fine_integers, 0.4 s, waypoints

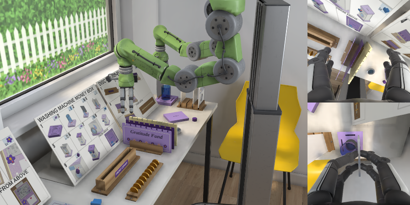R 400 -495 162, 0 0 -100, 96 -27 0, 0, tips 18 -6 145, 18 8 146, -18 8 146, -18 -6 145. L 484 61 201, 0 0 -100, 18 -98 0, 126, tips 18 74 147, 18 -74 147, -18 -74 147, -18 74 147. Base. Camera 158 1512 812, 13 -92 -38, -99 -13 -1
39952,-49469,16224,25045,18956,44,0,1818,-569,14537,1842,808,14632,-1842,814,14572,-1842,-573,14534,48354,6053,20127,31280,2804,-30,12610,1842,7400,14657,1842,-7405,14655,-1842,-7405,14655,-1842,7408,14653,0,0,0

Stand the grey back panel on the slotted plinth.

40317,-49632,15705,25037,18950,244,0,1819,2425,12440,1842,-3700,10888,-1842,-3488,11084,-1842,3527,11231,48363,6070,20122,31281,2804,-32,12610,1842,7401,14657,1842,-7409,14653,-1842,-7409,14653,-1842,7408,14653,-9,8,0
